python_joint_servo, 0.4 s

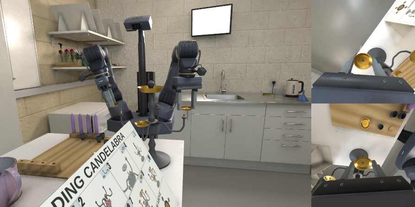R joints -30 43 -13 56 7 86 94, 538 -4 1170, -8 29 -95, -97 -26 0, 53. L joints -2 34 -10 54 -14 90 24, 563 325 1166, 0 0 -100, 51 -86 0, 54. Torso joints 573. Base. Camera 1299 324 1330, -97 -16 -20, -17 99 -1
right.servo_j([-0.523, 0.752, -0.233, 0.986, 0.130, 1.510, 1.648])
right.gripper.move(0.053)
left.servo_j([-0.043, 0.595, -0.179, 0.942, -0.248, 1.572, 0.420])
left.gripper.move(0.054)
torso.move(0.573)
base.move(0.000, 0.000, 0.000)

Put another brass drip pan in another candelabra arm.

right.servo_j([-0.538, 0.758, -0.231, 0.995, 0.131, 1.495, 1.664])
right.gripper.move(0.043)
left.servo_j([-0.052, 0.564, -0.181, 1.006, -0.252, 1.542, 0.433])
left.gripper.move(0.044)
